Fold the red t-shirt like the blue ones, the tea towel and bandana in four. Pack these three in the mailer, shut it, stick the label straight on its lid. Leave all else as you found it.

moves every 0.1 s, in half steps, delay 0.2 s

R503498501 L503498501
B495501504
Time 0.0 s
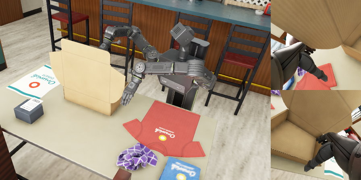C535 R463702617500600500441500420081t513490603i518589604m503590605r489590602l476588586e515679696 L511714526500600500560500580080t513510603i518411604m503410605r489410602l476412586e596652522

B483504516
B468507531
B454510544
B445511552
B443512554
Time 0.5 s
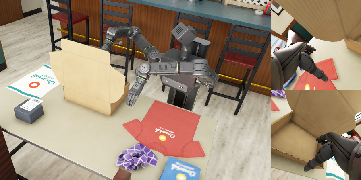C535 R469702614501600500445501416081t513490603i518589604m503590605r489590602l476588586e517679697 L522715526501600500555500584080t513510603i518411604m503410605r489410602l476412586e605652526

B449511549
B460509539
B475505524
hold
hold
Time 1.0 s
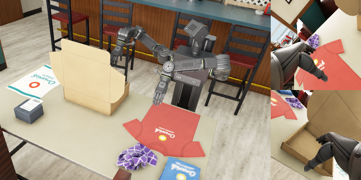C535 R492701610500600500460500408081t513490603i518589604m503590605r489590602l476588586e523679698 L558714533500600500540500592080t513510603i518411604m503410605r489410602l476412586e641653547

hold
hold
hold
hold
hold
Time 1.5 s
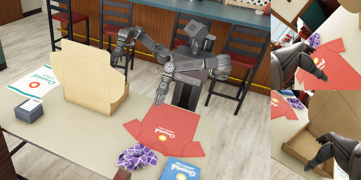C535 R491702610500600500460500408081t513490603i518589604m503590605r489590602l476588586e524679699 L558714532501600500540500592080t513510603i518411604m503410605r489410602l476412586e642652547

hold
hold
hold
hold
R503496501 L503496501
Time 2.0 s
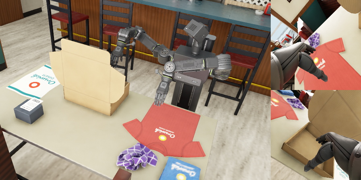C535 R491702610500600500460500408081t513490603i518589604m503590605r489590602l476588586e524679699 L558714532501600500540500592080t513510603i518411604m503410605r489410602l476412586e642653547

R503488501e499490498 L503488501e498492501
R503474501e499476498 L503476501e498478501
R503458501e499462498 L503458501e498462501
R503442501e496452497 L503442501e498450501
R503434501e496446497 L503434501e498444501
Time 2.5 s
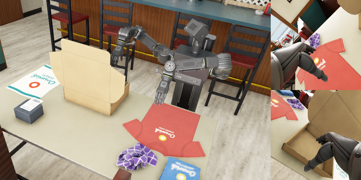C535 R491700610500600500460500408081t513490603i518589604m503590605r489590602l476588586e524678699 L558712532501600500540500592080t513510603i518411604m503410605r489410602l476412586e642651547

R503432501e496444497 L503434501e498442501
R503438501e499442498 L503438501e498442501
R503440501e499442498 L503442501e498444501
R503442501e500444500 L503442501e498446501
R504446503e500446500 L504446503e497448499
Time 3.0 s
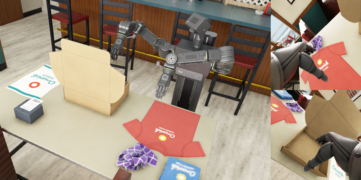C535 R491687610500600500460500408081t513490603i518589604m503590605r489590602l476588586e523667698 L558700532500600500540500592080t513510603i518411604m503410605r489410602l476412586e642640547

R504444503e500446500 L504444503e497446499
R504444503e500444500 L503444501e497444499
R503440501e499442498 L503442501e498442501
R503442501e499444498 L503444501e497444499
R503446501e500444500 L503446501e497446499
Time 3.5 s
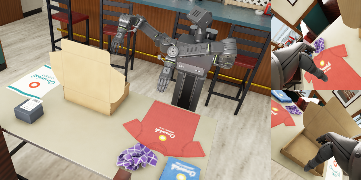C535 R491676610500600500460500408081t513490603i518589604m503590605r489590602l476588586e523656698 L558689532500600500540500592080t513510603i518411604m503410605r489410602l476412586e642629547

R503454501e501444502 L503454501e496448497
R503468501e501456502 L503466501e496460500
hold
hold
hold
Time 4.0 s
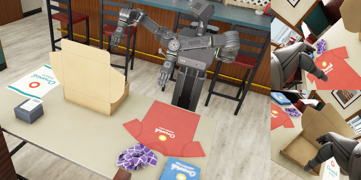C535 R491667610500600500460500408081t513490603i518589604m503590605r489590602l476588586e524644699 L558680532501600500540500592080t513510603i518411604m503410605r489410602l476412586e641618547

hold
L504498503501500502500
L499504512511496508500
L491512527530488519500e507512487
L480520548556476534500e511520478
L466520569584462551500e520528469
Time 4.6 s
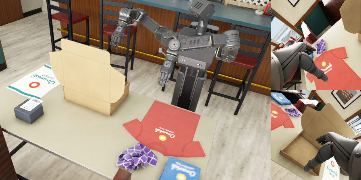C535 R491667610500600500460500408081t513490603i518589604m503590605r489590602l476588586e524644699 L557680533499600503539498592080t513510603i518411604m503410605r489410602l476412586e642618547

L454508586614444565500e530540458
L443480590645422574500e540552451
L436444577676400577500e548564444
L439406538704380574500e556574442
L450380476730362569500e567584441
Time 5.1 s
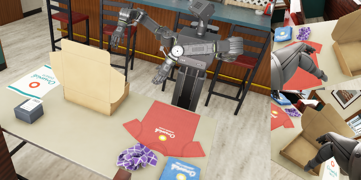C535 R491667610500600500460500408081t513490603i518589604m503590605r489590602l476588586e524644699 L547681550453569555518447583080t513510603i518411604m503410605r489410602l476412586e646623541

L473378399753352560500e575592444
L509404323772348554500
L552458263783348553500
L600530234784348555500
L646604240776348557500e589602477
